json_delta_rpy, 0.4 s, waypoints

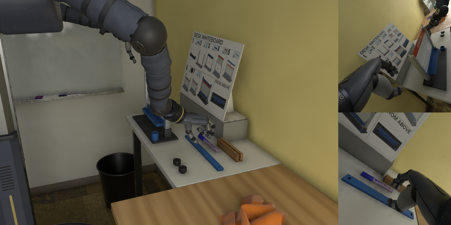R 551 -243 61, 32 -2 -95, 95 -6 32, 34, tips 15 22 124, 24 71 125, 6 72 125, -10 40 66, -21 39 60. L 492 276 257, 20 -25 -95, -60 73 -32, 37, tips 15 -21 125, 24 -73 126, 6 -72 126, -10 -40 66, -22 -39 60. Camera 19 -1165 571, 37 85 -36, 92 -40 0

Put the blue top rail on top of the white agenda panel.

{"right": {"position": {"x": 2.4, "y": -0.4, "z": -48.2}, "rotation": {"roll": 1.2, "pitch": 17.3, "yaw": 0.5}, "thumb": {"thumb_x": 0.2, "thumb_y": -0.4, "thumb_z": 0.0}, "middle": {"middle_x": 0.0, "middle_y": 0.1, "middle_z": 0.0}, "ring": {"ring_x": 0.0, "ring_y": 0.0, "ring_z": -0.1}, "little": {"little_x": 0.2, "little_y": -0.1, "little_z": 0.0}}, "left": {"position": {"x": 0.0, "y": 0.5, "z": 0.3}, "thumb": {"thumb_x": 0.2, "thumb_y": 0.0, "thumb_z": 0.0}, "index": {"index_x": 0.0, "index_y": 0.1, "index_z": 0.0}, "middle": {"middle_x": 0.0, "middle_y": 0.1, "middle_z": 0.0}, "ring": {"ring_x": 0.0, "ring_y": -0.1, "ring_z": 0.0}, "little": {"little_x": 0.4, "little_y": 0.7, "little_z": -0.5}}}
